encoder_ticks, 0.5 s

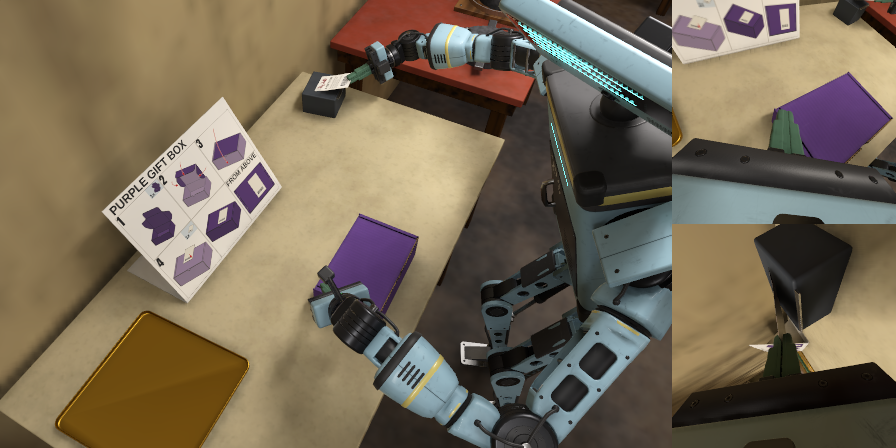R joints 41 62 -24 52 -28 51 6, 560 -596 115, 85 46 -28, -35 9 -93, 0. L joints 67 45 -48 95 -92 54 -35, 575 167 157, 34 -70 -62, -90 -43 0, 0. Torso joints 454. Base. Camera 516 714 1107, 4 -60 -80, -100 -7 0
2518,2759,1780,2634,1725,2630,2120,0,2808,2562,1502,3127,1003,2666,1649,0,454,0,0,2048

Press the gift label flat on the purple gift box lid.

2468,2871,1803,2780,1759,2570,2211,0,2808,2562,1502,3126,1003,2666,1649,0,454,0,0,2048
